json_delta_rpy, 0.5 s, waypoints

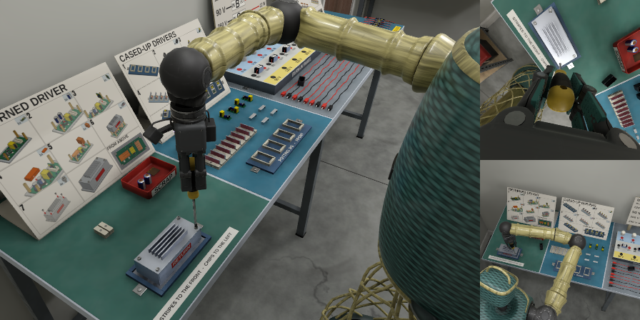R 559 177 211, 0 1 -100, 64 -77 -1, 31. Base. Camera 197 647 726, 37 -69 -62, -87 -49 3

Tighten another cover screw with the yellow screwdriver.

{"arm": {"position": {"x": 0.6, "y": 0.9, "z": -3.2}, "rotation": {"roll": -0.4, "pitch": 0.1, "yaw": -58.6}, "grip": 0.23}}
